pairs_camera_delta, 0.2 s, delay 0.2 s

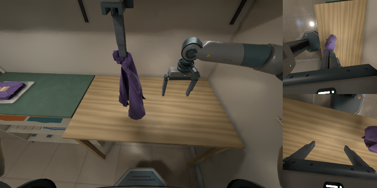R 195 -3 601, 0 67 74, -100 0 0, 128. L -65 -147 366, 0 66 75, 0 -75 66, 4. Base. Head 0 48. Camera 659, 0 -67 -75

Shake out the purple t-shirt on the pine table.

R: position x=+0 y=+0 z=+0 rotation rx=+0.1 ry=+0.1 rz=+0.0 | L: position x=+0 y=-16 z=-18 grip=+2 | base forward=+0 left=+0 turn_left=+0.0 | head pan=+0.1 tilt=+0.0
